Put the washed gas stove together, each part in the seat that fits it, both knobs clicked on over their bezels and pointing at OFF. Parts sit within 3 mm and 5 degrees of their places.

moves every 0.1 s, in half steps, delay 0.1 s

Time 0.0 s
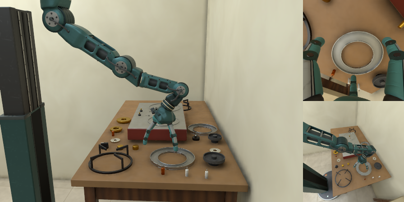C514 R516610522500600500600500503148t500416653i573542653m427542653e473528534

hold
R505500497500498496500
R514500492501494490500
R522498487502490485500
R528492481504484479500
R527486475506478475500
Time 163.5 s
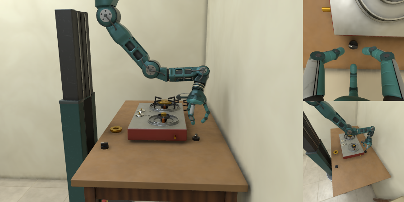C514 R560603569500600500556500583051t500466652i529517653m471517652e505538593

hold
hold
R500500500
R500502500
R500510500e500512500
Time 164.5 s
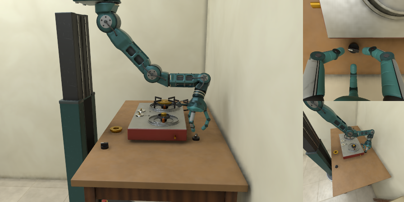C514 R560614570500600500557500582051t500466652i529517653m471517652e505547593

hold
hold
hold
hold
hold
R500504500500494500500
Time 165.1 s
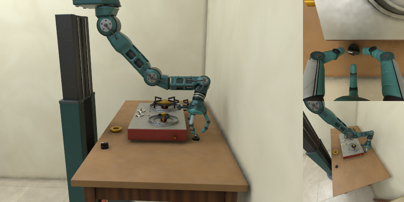C514 R560615570500600500557500582051t500466652i529517653m471517652e505549593

R500512500500490500500
R500526500500492500500
R498538501500494500500t500502500i497498500m502499500
R501538502t500504500i495497500m504498500
R501530502t500504500
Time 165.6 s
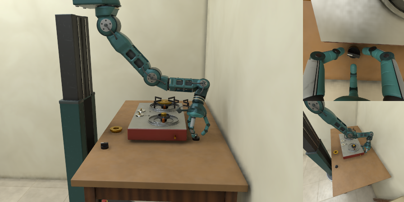C514 R559621570500600500552500586049t500467652i528516653m471516652e505548593

R500516500t500504500i495497500m504498500
R500506500t500504500i495497500m504498500
Rt500504500i495497500m504498500
Rt500504500i495497499m504498500
Rt500504500i495497499m504498500
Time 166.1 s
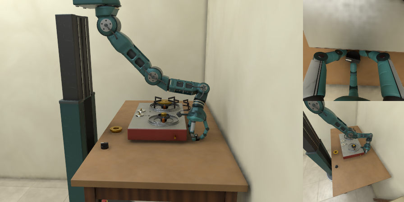C514 R560624570500600500552500586036t500473652i521512653m477513652e506548593

Rt500501500i499499499m501500500
Rt500511495i484491492m515492493
Rt500523488i471483481m528484482
Rt500531482i462478471m537479472
R500490500t500527486i466480475m534481476e500490500
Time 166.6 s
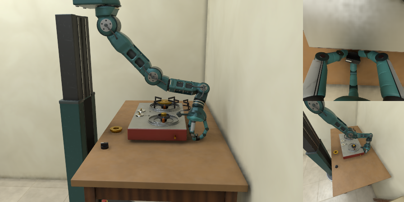C514 R560624570500600500552500586029t500477651i519511652m479512652e506548593

R500474500t500519491i473484483m528484483e500474500
R500458500m527485484e498462501
R497454499t500519492e498458501
R497460499i473485483e500456500
R500472500e502466499
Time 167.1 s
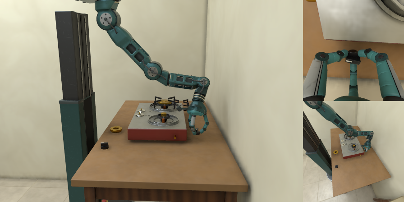C514 R559614570500600500552500586030t500476651i518511652m479512652e506539593

Re503484501
hold
hold
hold
hold
R497478502500498500500
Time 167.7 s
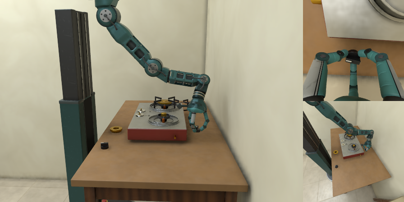C514 R560613570500600500552500586030t500476651i518511652m479512652e506537593

R491458508500494500500
R476448522500484500500
R460448535500474500500t500522489i470484480m531483480
R452454545500466500500t500525486i467482476m534481476
R447462548500464500500t500528485i464481473m537479473
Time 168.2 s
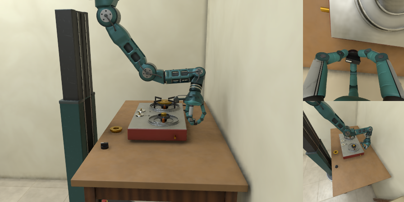C514 R554602575500600500539500592029t500476651i518511652m479512652e493547597

R447470548500464500500i464481473m537479473
R449476547500464500500i464481473m537479473
R449480547501462502500i464481473m537479473
R449484547501462502500i464481473m537479473
R449486547500464500500i464481473m537480473
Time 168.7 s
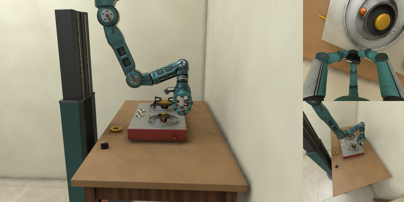C514 R540594588500600500506500600029t500477651i518511652m479512652e475554602

R447486548500464500500t500525487i466482476m535481476
R447488548500464500500t500522489i469484479m532483479
R449490547501464502500t500523489i468484479m533482478
R450492546501464502500t500526486i465482474m536480474
R450494548501464502500t500523489i468484479m533482478
